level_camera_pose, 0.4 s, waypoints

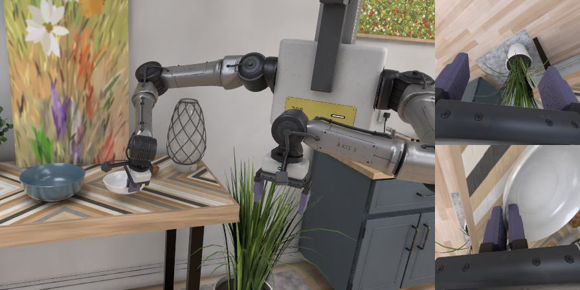R -238 529 1121, -24 91 34, -51 -42 76, 7. L 174 369 765, 0 100 0, -90 0 43, 94. Base. Camera 1367, 2 31 95, 100 -8 0
R440632530476591534449458576007 L544592441500600500410500543094 B500500500

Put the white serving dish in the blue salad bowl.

R422619530476591535449458575000 L543592441
